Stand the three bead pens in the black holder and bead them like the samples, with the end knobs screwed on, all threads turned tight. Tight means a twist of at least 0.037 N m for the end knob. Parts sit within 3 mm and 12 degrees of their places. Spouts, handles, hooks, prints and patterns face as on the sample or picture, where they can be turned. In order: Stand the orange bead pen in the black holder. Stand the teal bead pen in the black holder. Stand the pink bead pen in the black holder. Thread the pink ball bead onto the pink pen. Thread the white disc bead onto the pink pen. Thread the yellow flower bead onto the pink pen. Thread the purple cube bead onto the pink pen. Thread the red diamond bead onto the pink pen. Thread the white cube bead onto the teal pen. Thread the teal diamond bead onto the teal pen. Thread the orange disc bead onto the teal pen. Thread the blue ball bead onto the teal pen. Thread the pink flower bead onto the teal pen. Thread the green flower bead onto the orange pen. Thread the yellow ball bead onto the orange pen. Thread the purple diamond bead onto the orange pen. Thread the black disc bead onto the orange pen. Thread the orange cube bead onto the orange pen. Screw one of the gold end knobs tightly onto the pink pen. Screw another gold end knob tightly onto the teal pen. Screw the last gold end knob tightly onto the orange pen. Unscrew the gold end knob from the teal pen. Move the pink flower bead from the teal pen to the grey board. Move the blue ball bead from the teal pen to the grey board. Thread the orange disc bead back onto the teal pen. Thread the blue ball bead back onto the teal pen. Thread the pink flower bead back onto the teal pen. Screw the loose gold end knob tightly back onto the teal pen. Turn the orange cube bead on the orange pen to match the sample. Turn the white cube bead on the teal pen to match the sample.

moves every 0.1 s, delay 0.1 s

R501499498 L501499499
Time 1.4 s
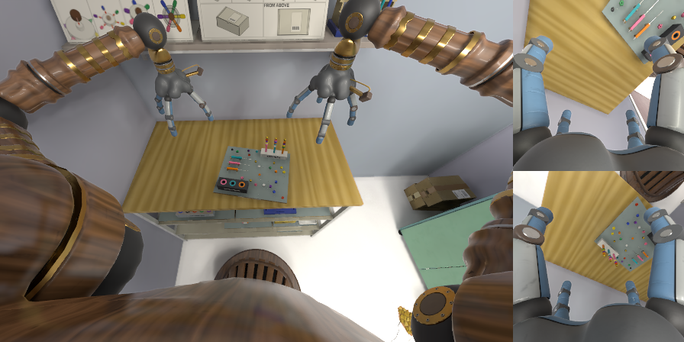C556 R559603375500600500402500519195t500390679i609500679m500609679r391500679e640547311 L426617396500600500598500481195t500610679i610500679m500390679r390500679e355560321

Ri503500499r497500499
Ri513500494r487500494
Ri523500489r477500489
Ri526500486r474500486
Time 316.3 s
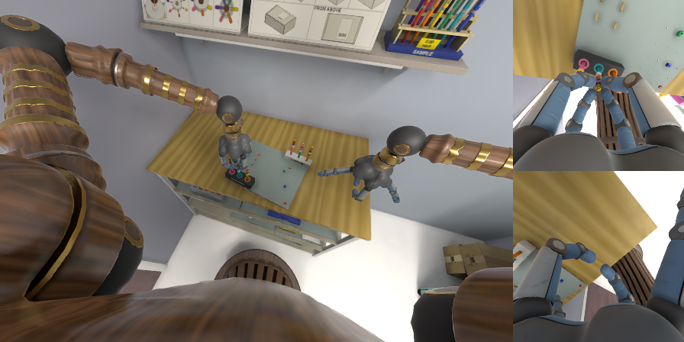C556 R602655329500600500461500408018t500481663i646500657m500519663r354500658e672554258 L480653359500600500581500558019t500519679i520500678m500481679r481500679e386538347

hold
hold
hold
hold
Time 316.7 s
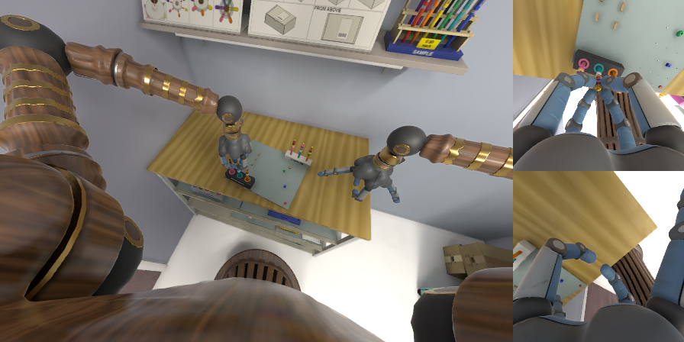C556 R602655329500600500461500408018t500481663i646500657m500519663r354500658e672554258 L480653359500600500581500558019t500519679i520500678m500481679r481500679e386538347

hold
L499499499500480499500
L499499499500460499500e500504500
L499500499500454500500
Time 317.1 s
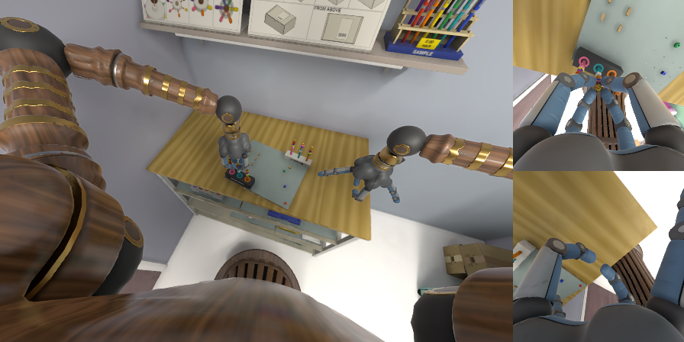C556 R602655329500600500461500408018t500481663i646500657m500519663r354500658e672554258 L480653359501600500560500580019t500519679i520500678m500481679r481500679e385539347

L499500499500454500500e502503501
L499499499500454500500
L500499499500453500500e500502501
L500500499500453500500
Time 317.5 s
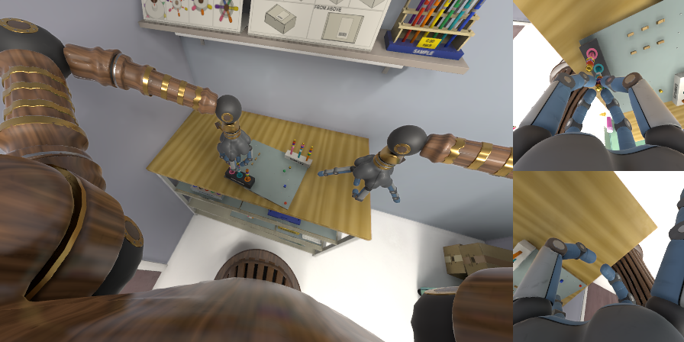C556 R602655329500600500461500408018t500481663i646500657m500519663r354500658e672554258 L480653359501600500492500600019t500519679i520500678m500481679r481500679e385539347

L499500499500454500500
L499499499500454500500e500504501
L499499499500454500500
L499500499500454500500e501503501
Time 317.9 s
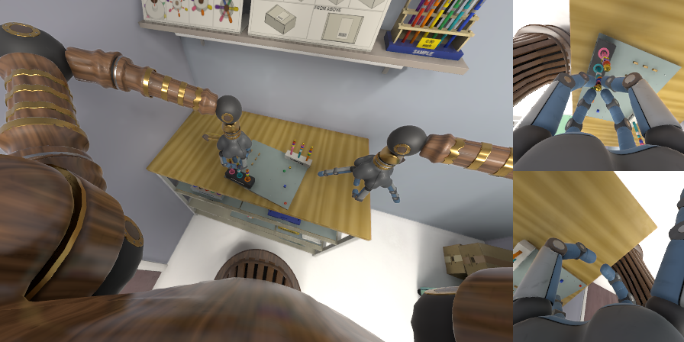C556 R602655329500600500461500408018t500481663i646500657m500519663r354500658e672554258 L480653359500600500429500570019t500519679i520500678m500481679r481500679e384541347

L499500499499454500500
L500499499499454500500e499504501
L499499499500453500500
L499500499500453500500e501504501
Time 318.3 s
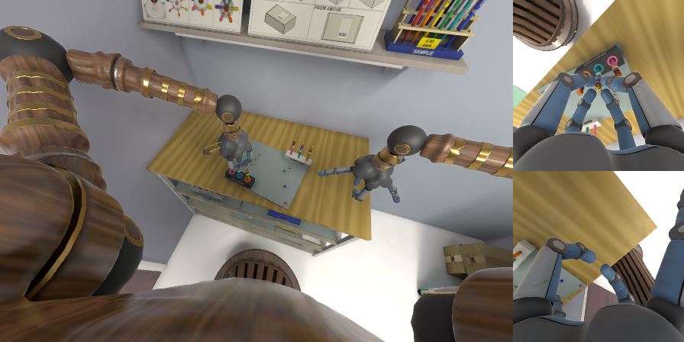C556 R602655329500600500461500408018t500481663i646500657m500519663r354500658e672554258 L480653359500600500400500505019t500519679i520500678m500481679r481500679e384543347

L500500499500454500500
L500499499500454500500
L499499499500454500500e498505500
L499500499500454500500
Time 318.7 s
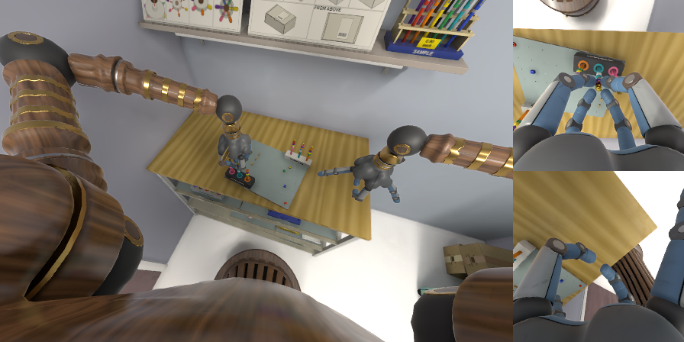C556 R602655329500600500461500408018t500481663i646500657m500519663r354500658e672554258 L480653359500600500422500438019t500519679i520500678m500481679r481500679e383544346

L499500499500454500500e500504501
L499500499500454500500
L499499499500454500500e498505500
L499500499500453500500
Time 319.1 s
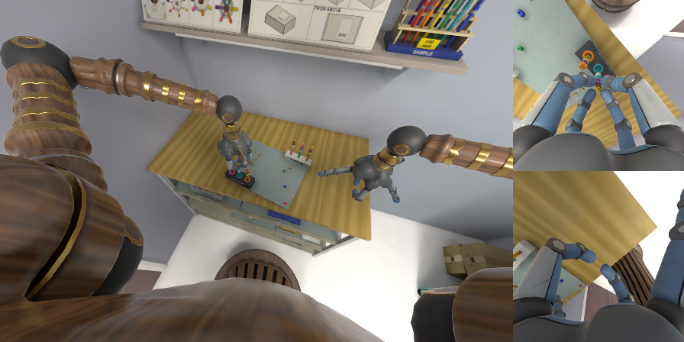C556 R602655329499600500460500408018t500481663i646500657m500519663r354500658e672554258 L480653359500600500482500402019t500519679i520500678m500481679r481500679e382547346

L499499499500453500500e498506500
L499499499500454500500
L499499499501454500500e499505500
L499500500501454500500
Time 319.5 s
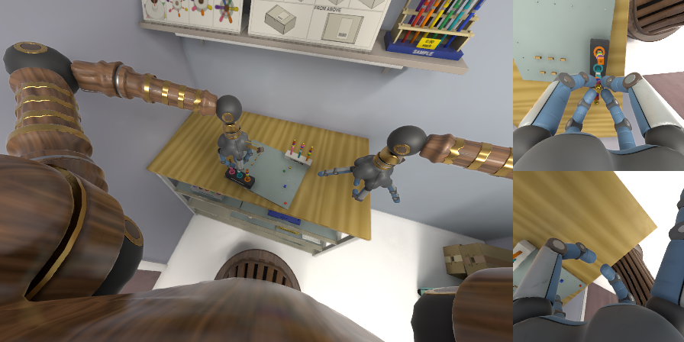C556 R602655329500600500460500408018t500481663i646500657m500519663r354500658e672554258 L480653359500600500552500414019t500519679i520500678m500481679r481500679e382549346

L500500499500454500500e500506501
L500500499500457500500
L499500499500466500500e500504501
L499499499500477499500t500496500i497500500m500503500r504500500
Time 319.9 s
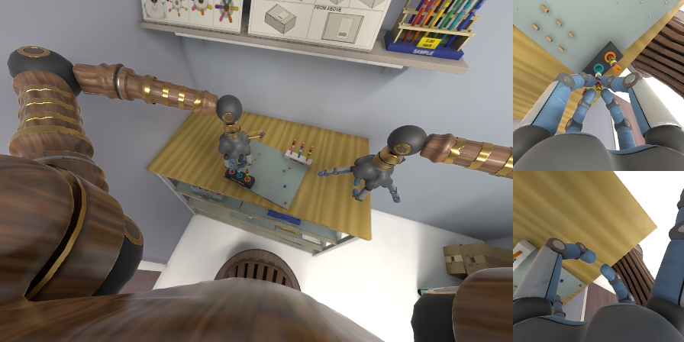C556 R602655329499600500460500408018t500481663i646500657m500519663r354500658e672554258 L480653359500600500592500462019t500519679i520500678m500481679r481500679e381551346

L499499499500487500500t500495500i496500500m500504500r505500500
L499500498500500500500m500504500
L500499499500522500500t500495500i496500500m500505500r505500500
L499499499500539500500i496500500m500505500e502494501
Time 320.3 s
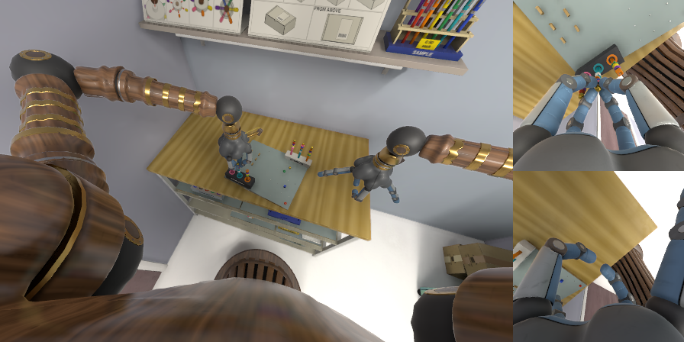C556 R602655329500600500460500408018t500481663i646500657m500519663r354500658e672555258 L480653359500600500591500459010t500514679i516500679m500484679r485500679e381552346

L499500499501546500500t500499500i498500500m500501500r501500500
L499500499501547500500t500497498i496500498m500505497r505500497e502495501
L499500499500546500500t500494496i492500495m500509494r509500494
L499500499499546500500e502495501
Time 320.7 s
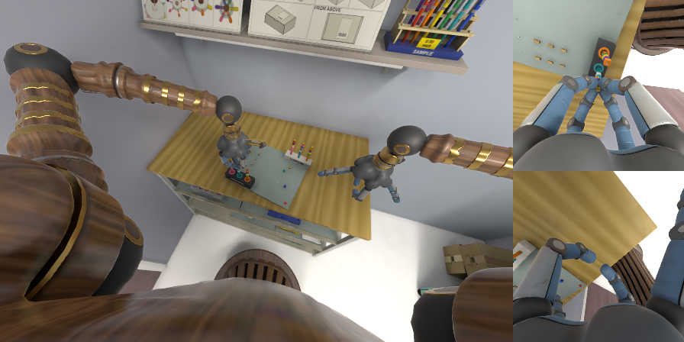C556 R602655329500600500461500408018t500481663i646500657m500519663r354500658e672554258 L480653359500600500542500409008t500513679i515500679m500486679r487500679e382549346

L500500500500547500500
L500499500500547500500t500495497r507499496e504495502
L499499499500546500500
L499500499500546500500e501496501
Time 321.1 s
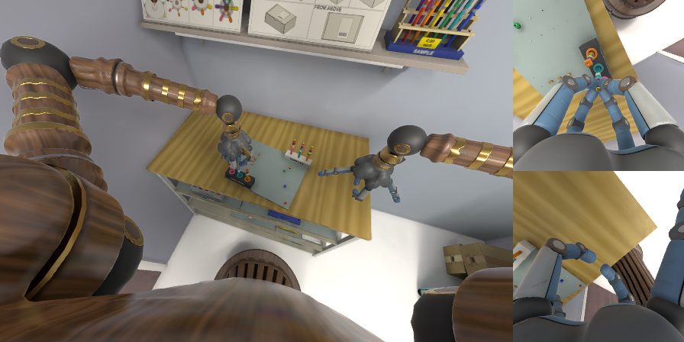C556 R602655329500600500461500408018t500481663i646500657m500519663r354500658e672554258 L480653359500600500471500404007t500513678i514500678m500486678r487500678e382546346

L499500499500547500500
L499499499500547500500e502496501
L499499499500546500500
L500499499500546500500e504497502
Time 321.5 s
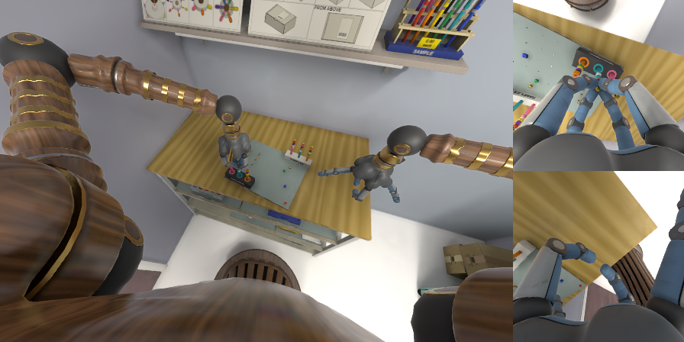C556 R602655329500600500461500408018t500481663i646500657m500519663r354500658e672554258 L480653359500600500415500448007t500513678i514500678m500486678r487500678e383544346

L500500499500547500500
L499500499500547500500e502495501
L499499499500546500500
L500499499500546500500e504497502
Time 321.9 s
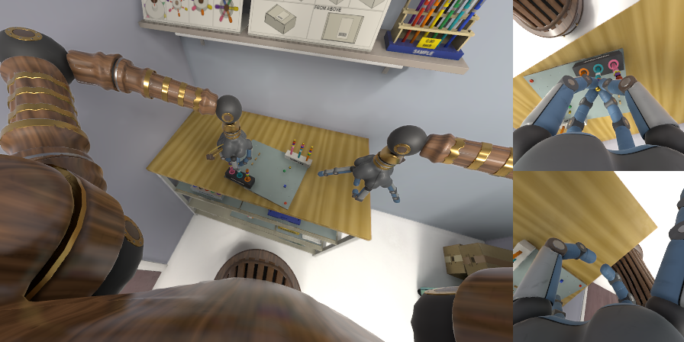C556 R602655329500600500461500408018t500481663i646500657m500519663r354500658e672554258 L480653359500600499402500517007t500513678i514500678m500486678r487500678e384542347

L500500499500547500500
L499500499501547500500e502497501
L498499499501546499500
L499499499500546500500e502497501
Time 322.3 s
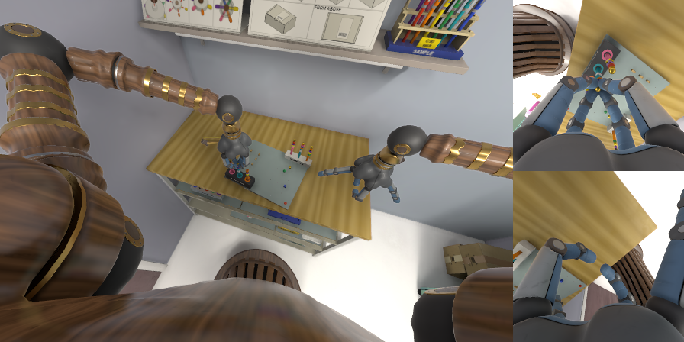C556 R602655329499600500461500408018t500481663i646500657m500519663r354500658e671554258 L480653359501600500438500578007t500513678i514500678m500486678r487500678e384541347

L499500499500546500500
L499500499500547500500e504499502
L499500499500547500500
L499500499501546500500e503497501
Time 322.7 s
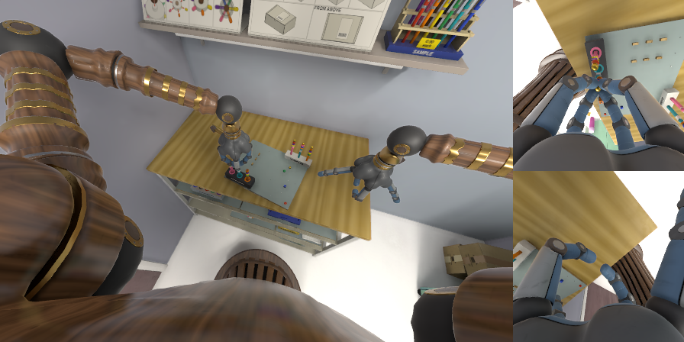C556 R602655329500600500460500408018t500481663i646500657m500519663r354500658e672554258 L480654359500600499506501600007t500513678i514500678m500486678r487500678e385540347

L499499499501546500500
L499499499500546500500e502498501
L499500499500546500500
L499500500500539500500e502499501
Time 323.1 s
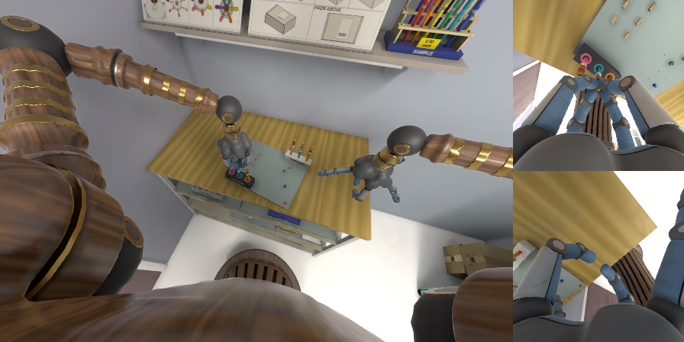C556 R602655329500600500460500408018t500481663i646500657m500519663r354500658e672554258 L480653359500600500570500572007t500513678i514500678m500486678r487500678e386539347

L499500499500521500500
hold
hold
Lm501508496r506499497
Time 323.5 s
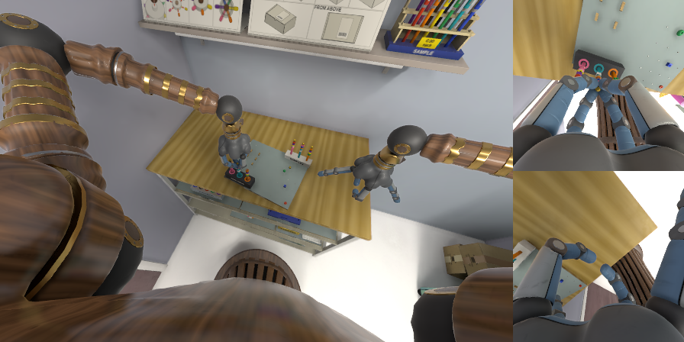C556 R602655329500600500461500408018t500481663i646500657m500519663r354500658e671554258 L480653359500600500582500557007t500513678i514500678m500486678r487500678e386538347

hold
hold
hold
hold
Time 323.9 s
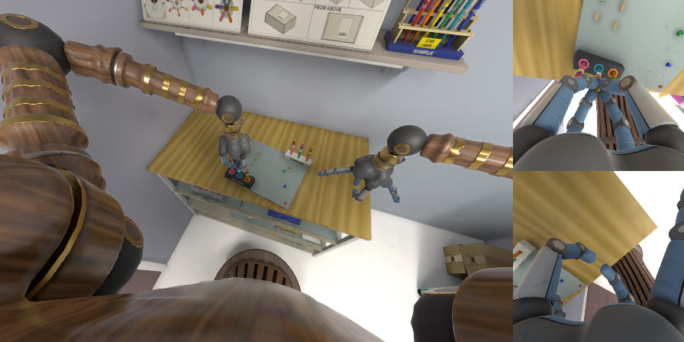C556 R602655329500600500461500408018t500481663i646500657m500519663r354500658e672554258 L480653359500600500582500558007t500513678i514500678m501486678r487500678e386538347

hold
hold
hold
hold
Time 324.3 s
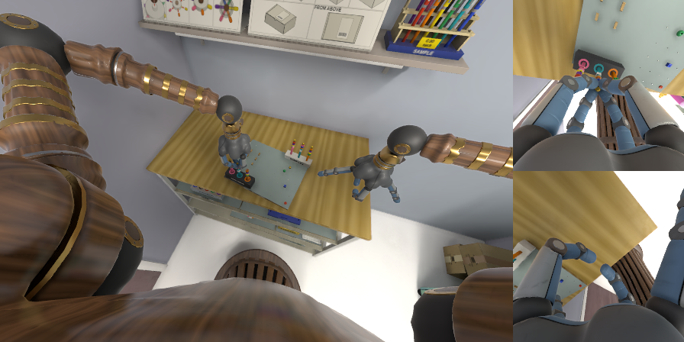C556 R602655329500600500461500408018t500481663i646500657m500519663r354500658e672554258 L480653359500600500582500558007t500513678i514500678m501486678r487500678e386538347

hold
hold
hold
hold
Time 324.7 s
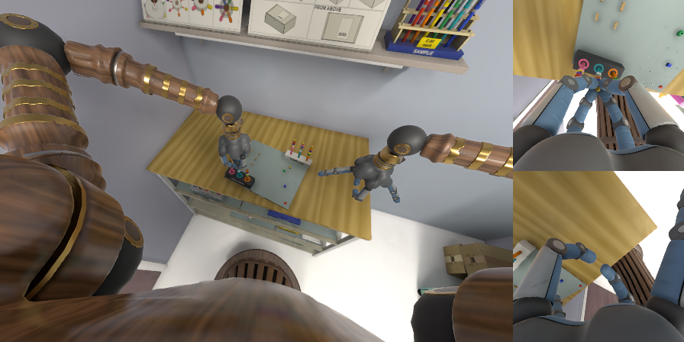C556 R602655329500600500461500408018t500481663i646500657m500519663r354500658e672554258 L480653359500600500582500558007t500513678i514500678m501486678r487500678e386538347

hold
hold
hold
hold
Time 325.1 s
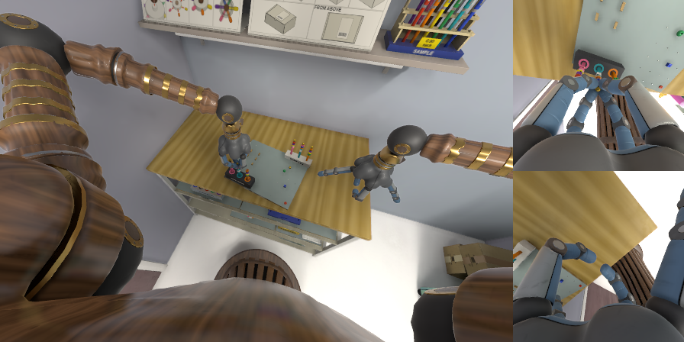C556 R602655329500600500461500408018t500481663i646500657m500519663r354500658e672554258 L480653359500600500582500558007t500513678i514500678m501486678r487500678e386538347

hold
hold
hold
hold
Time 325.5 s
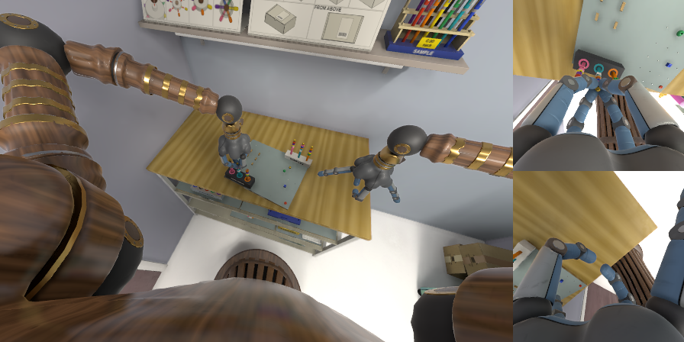C556 R602655329500600500461500408018t500481663i646500657m500519663r354500658e672554258 L480653359500600500582500558007t500513678i514500678m501486678r487500678e386538347

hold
Lm500509495r505500497
Lt500497498i495500497m500506497r503500498
Lt500499499i499500499m500501499r501500499
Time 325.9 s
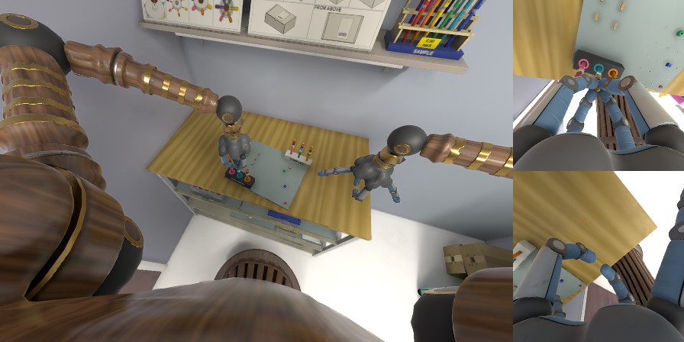C556 R602655329500600500461500408018t500481663i646500657m500519663r354500658e672554258 L480653359500600500582500558007t500513678i514500678m500486678r487500678e386538347

Lt500501500i501500500m500499500r499500500
Lt500501500i502500500m500498500r499500500
Lt500502500i502500500m500498500r498500500
Lt500503500i503500500m500498500r498500500
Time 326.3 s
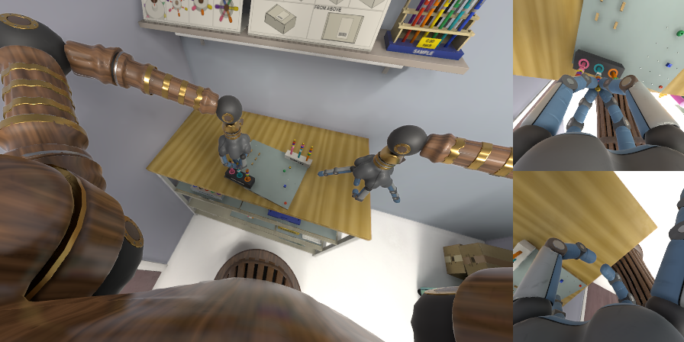C556 R602655329500600500461500408018t500481663i646500657m500519663r354500658e672554258 L480653359500600500582500558011t500515678i516501678m500484679r485500678e386538347

Li502500500m500498500r498500500
Lt500502500i501500500r498500500
L499500499500494500500r498500500
L499500499500476500500t500501500
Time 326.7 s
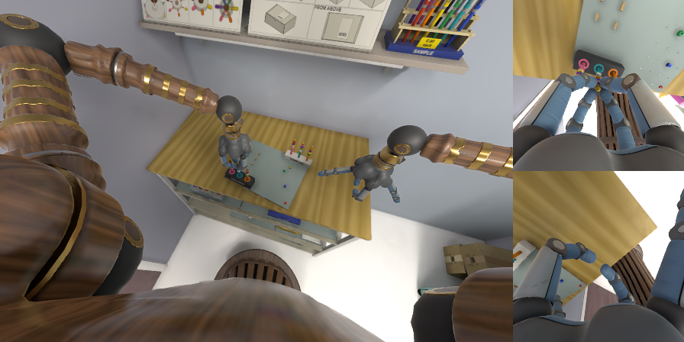C556 R602655329500600500461500408018t500481663i646500657m500519663r354500658e672554258 L480653359500600500579500561016t500517678i518501678m500482679r483500678e386538347

L500499499500461499500i500500501r499500501e501504501
L499499499500455500500
L499500499500453500500e500503501
L499500499500453500500
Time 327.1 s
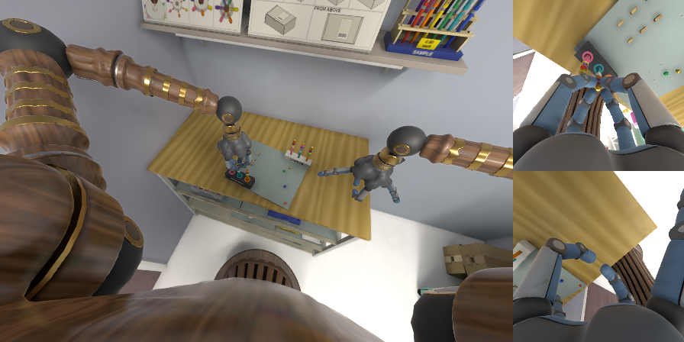C556 R602655329499600500460500408018t500481663i646500657m500519663r354500658e672554258 L480654359500600500525500597016t500518678i518501679m500482679r482500679e385540347

L499499499500454500500e499504500
L500499499500454500500
L500499499500454500500e500503501
L499500499500454500500
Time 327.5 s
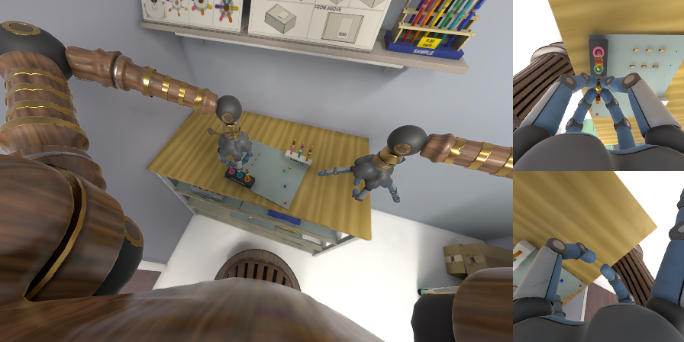C556 R602655329500600500461500408018t500481663i646500657m500519663r354500658e672554258 L480653359501600500455500589016t500518678i518501679m500482679r482500679e385541347

L499500499500453500500e500504501
L499500499500453500500
L499499499500454500500e500504501
L499499499500454500500
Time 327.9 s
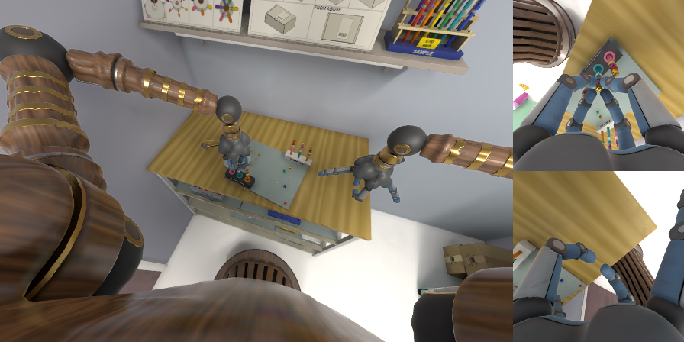C556 R602655329500600500460500408018t500481663i646500657m500519663r354500658e672554258 L480653359501600500407500537016t500518678i518501679m500482679r482500679e384542347

L500499499500454500500e500505501
L500500499500454500500
L500499499500454500500e500505501
L499499499500453500500
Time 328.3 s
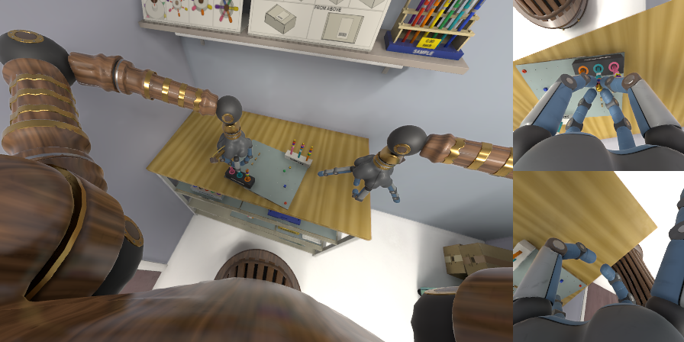C556 R602655329500600500461500408018t500481663i646500657m500519663r354500658e672554258 L480653359500600500406500467016t500518678i518501679m500482679r482500679e383544347

L499499499500453500500e500504501
L499500499500454500500
L499500499500454500500e500505501
L499500499500454499500
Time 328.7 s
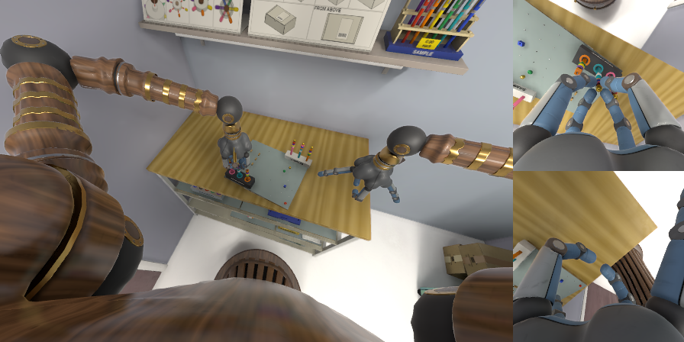C556 R602655329500600500460500408018t500481663i646500657m500519663r354500658e672554258 L480654359500600500452500413016t500518678i518501679m500482679r482500679e383546347

L499499499500454499500e498506499
L499499499500454500500
L499499499500453500500e501505501
L500500499500453500500
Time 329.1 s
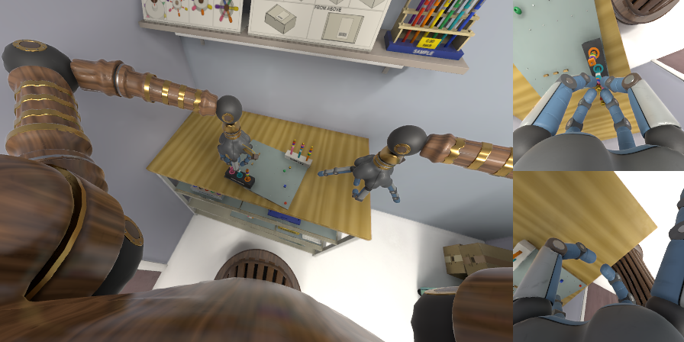C556 R602655329500600500461500408018t500481663i646500657m500519663r354500658e672554258 L480653359500600500522500402016t500518678i518501679m500482679r482500679e382548346

L499500499500454500500e498506500
L499499499500454500500
L499499499500454500500e499506500
L499500499500459500500
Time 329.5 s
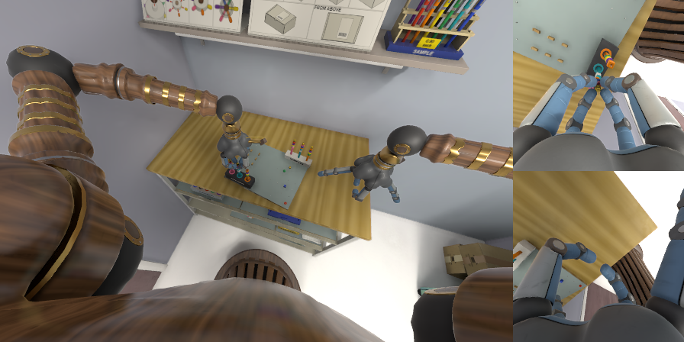C556 R602655329500600500461500408018t500481663i646500657m500519663r354500658e672554258 L480653359500600500581500441016t500518678i518501679m500482679r482500679e381551346

L499500499500469500500
L500499499501479500500t500496500i494499500m500504500r505500500
L500499499501488500500e500499501
L500499499500504500500t500496500m500505500r506500499
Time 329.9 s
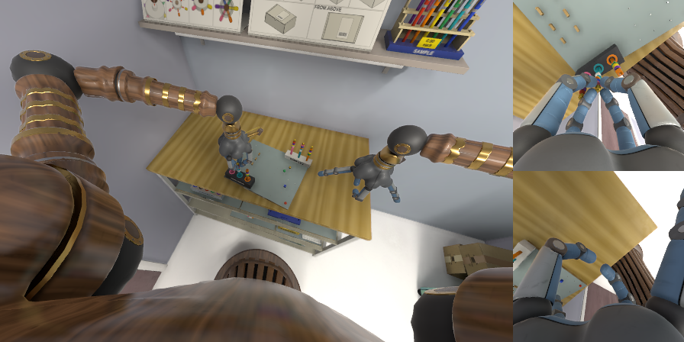C556 R602655329500600500461500408018t500481663i646500657m500519663r354500658e672554258 L480653359500600500596500473012t500515679i515500680m500484679r485500679e381552346

L499500499500526500500t500500499i498500499m500501500r502500499
L499500499500541500500t500498498i494500496m500505497r506500496e502496501
L499500499500546500500t500495497i490500494m500508495r509499495
L499500499500547500500r509499495e504494502
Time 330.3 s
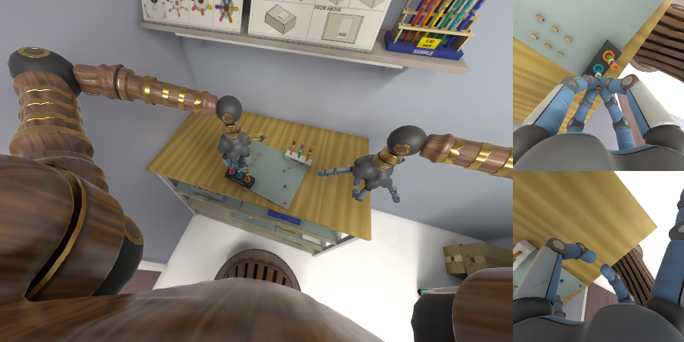C556 R602655329500600500461500408018t500481663i646500657m500519663r354500658e672554258 L480653359500600500568500427008t500514678i514500679m500486678r486501679e381550346

L499499499500547500500t500496498
L499499499500547500500e502495501
L499500499500546500500
L499499499500546500500e503495501
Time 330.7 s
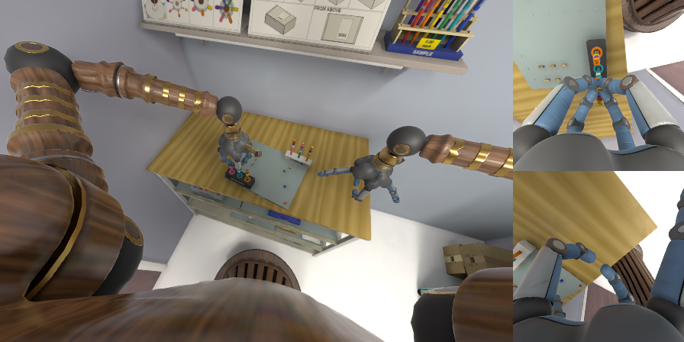C556 R602655329500600500460500408018t500481663i646500657m500519663r354500658e672554258 L480653359500600500503500400008t500514678i513500679m500486678r486501679e382548346

L499499499500547500500
L500499499500547500500e504496502
L500500499500546500500
L499500500500546500500e502496501
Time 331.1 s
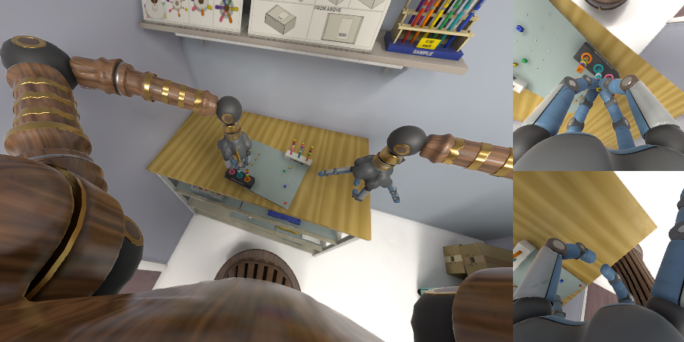C556 R602655329500600500460500408018t500481663i646500657m500519663r354500658e672554258 L480654359500600500436500423008t500514678i513500679m500486678r486501679e383546347

L499500499500546500500
L499499499500547500500e503496501
L500499499500547500500
L500499499500546500500e504497502
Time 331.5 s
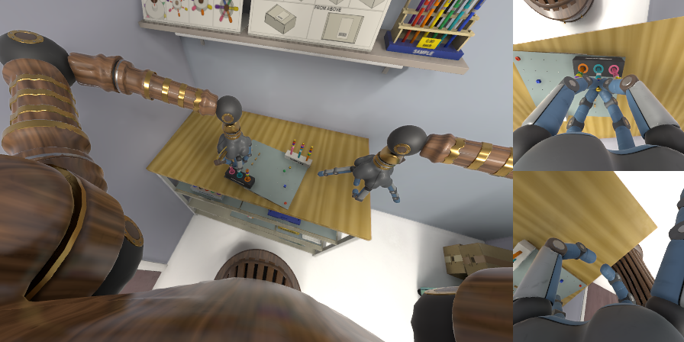C556 R602655329500600500461500408018t500481663i646500657m500519663r354500658e672554258 L480653359500600500401500485008t500514678i513500679m500486678r486501679e384544347

L499499499500546500500
L499500499500547500500e502495501
L499500499500547500500
L499499499500546500500e502496501
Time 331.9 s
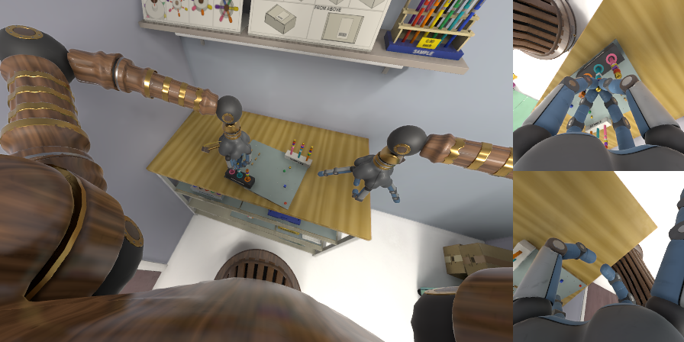C556 R602655329500600500461500408018t500481663i646500657m500519663r354500658e672554258 L480653359500600499416500555008t500514678i513500679m500486678r486501679e385542347

L499499499500546500500
L499499499501547500500e502498501
L499500499501547499500
L499500499500546500500e501498501
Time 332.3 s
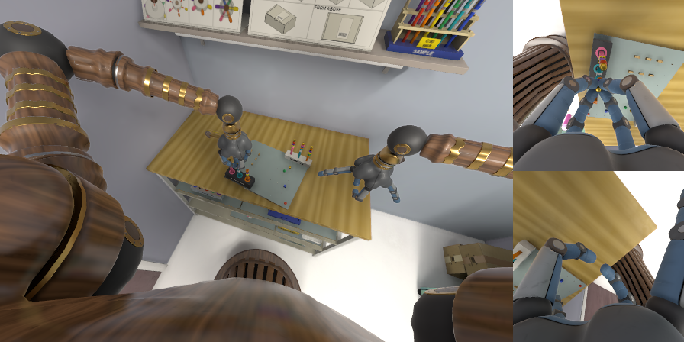C556 R602655329500600500461500408018t500481663i646500657m500519663r354500658e671554258 L480653359500600500474500596008t500514678i513500679m500486678r486501679e385541347

L499499499500546500500
L500499499500546500500e502496501
L500500499500546500500
L499500499500547500500e502497501
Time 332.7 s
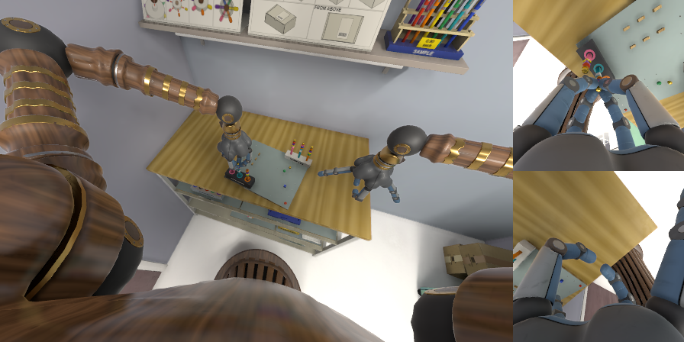C556 R602655329500600500461500408018t500481663i646500657m500519663r354500658e672554258 L480653359500600500543500590008t500514677i513500679m500486678r486501679e386539347

L499499499500547500500t500496498m500506497r509500495
L499499499500536500500
L499500499500516499500
hold
